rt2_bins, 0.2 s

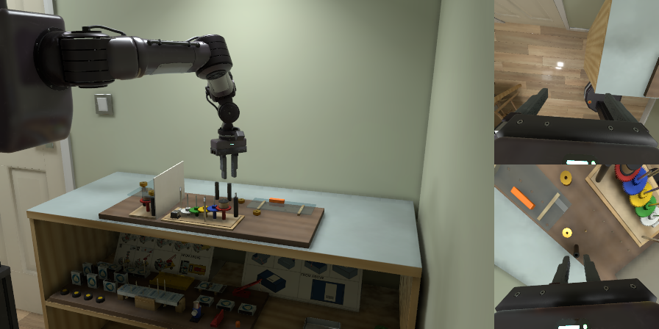R 602 -318 111, 0 0 -100, -76 65 0, 26. L 481 421 289, 0 0 -100, 0 -100 0, 110. Base. Camera -648 -799 497, 92 31 -25, 32 -95 0

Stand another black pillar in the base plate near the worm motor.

0 128 129 123 128 128 128 195 128 128 128 128 128 128 0 128 128 128
